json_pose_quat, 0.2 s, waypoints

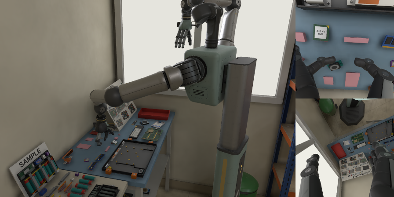R 292 -179 604, 0 0 -100, 0 100 0, 126, tips 0 -75 145, 23 74 147, 0 74 147, -23 74 147. L 587 290 29, 1 -1 -100, -32 95 -1, 41, tips 0 31 129, 23 -102 129, 0 -28 131, -23 -102 129. Base. Camera -398 1215 790, 54 -77 -34, -82 -57 0
{"right": {"position": [0.292, -0.179, 0.604], "rotation": [0.000, 0.001, -1.000, -0.001], "gripper": 0.126, "thumb": [0.000, -0.075, 0.145], "index": [0.023, 0.074, 0.147], "middle": [0.000, 0.074, 0.147], "ring": [-0.023, 0.074, 0.147]}, "left": {"position": [0.587, 0.290, 0.029], "rotation": [0.003, -0.160, 0.987, -0.005], "gripper": 0.041, "thumb": [0.000, 0.031, 0.129], "index": [0.023, -0.102, 0.129], "middle": [0.000, -0.028, 0.131], "ring": [-0.023, -0.102, 0.129]}, "base": [0.000, 0.000, 0.000]}

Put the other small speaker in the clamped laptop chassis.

{"right": {"position": [0.292, -0.180, 0.604], "rotation": [0.000, 0.001, -1.000, 0.000]}, "left": {"position": [0.638, 0.277, 0.026], "rotation": [0.007, -0.372, 0.928, -0.016], "ring": [-0.023, -0.103, 0.129]}}
